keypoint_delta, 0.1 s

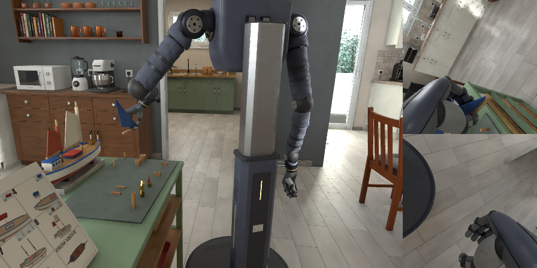R 498 710 1322, 30 81 -50, -17 56 81, 31, tips 15 24 124, 21 70 125, 4 70 125, -12 70 122, -28 73 110. L -368 377 1445, -10 96 -27, 94 0 -35, 5, tips 16 -36 124, 22 -56 125, 4 -55 125, -13 -51 121, -28 -52 109. Base. Camera 1286, 0 27 96, 100 -1 0

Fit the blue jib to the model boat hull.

R500500500501498497500503504t500500500i500500500m500500500r500501500l500500500 L448493505500500501508500495t499484494i499511496m500506497r500500500l500500500 B500500500
